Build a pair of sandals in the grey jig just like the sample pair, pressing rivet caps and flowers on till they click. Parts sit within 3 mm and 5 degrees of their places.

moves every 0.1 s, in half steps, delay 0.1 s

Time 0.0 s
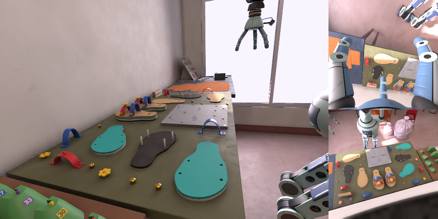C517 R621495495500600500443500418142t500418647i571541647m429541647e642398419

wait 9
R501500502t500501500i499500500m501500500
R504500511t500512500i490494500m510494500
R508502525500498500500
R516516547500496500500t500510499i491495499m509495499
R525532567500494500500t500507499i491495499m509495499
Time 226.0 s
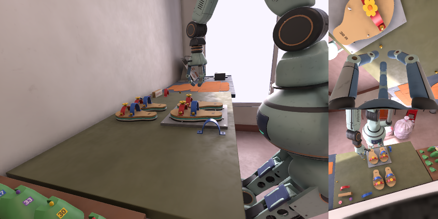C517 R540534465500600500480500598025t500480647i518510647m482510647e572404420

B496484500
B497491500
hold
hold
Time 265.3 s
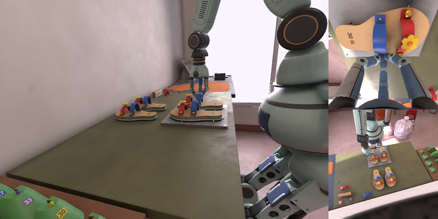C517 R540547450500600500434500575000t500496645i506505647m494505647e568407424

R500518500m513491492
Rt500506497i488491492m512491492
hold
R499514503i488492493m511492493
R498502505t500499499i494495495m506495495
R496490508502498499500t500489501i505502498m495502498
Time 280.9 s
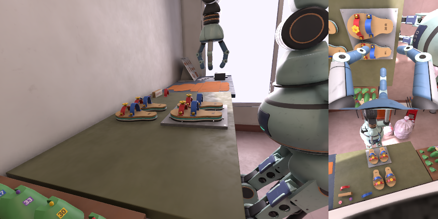C517 R547511423500600500566500424070t500457647i538522647m462522646e609393397

done
